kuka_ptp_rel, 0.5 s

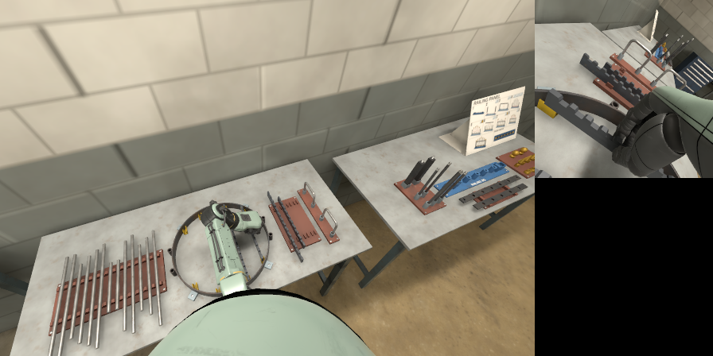R joints -19 16 74 -39 -89 89, 606 39 48, 1 -4 -100, 34 -94 4, 3, tips 20 45 148, 30 67 150, 8 67 150, -14 51 67. Torso joints 799. Head -3 49. Camera 109 -4 956, 66 -4 -75, -6 -100 0

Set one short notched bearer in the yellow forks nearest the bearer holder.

PTP_REL {A1 0.84, A2 0.11, A3 -1.35, A4 -0.01, A5 1.49, A6 0.14}
GRIP(0.0)
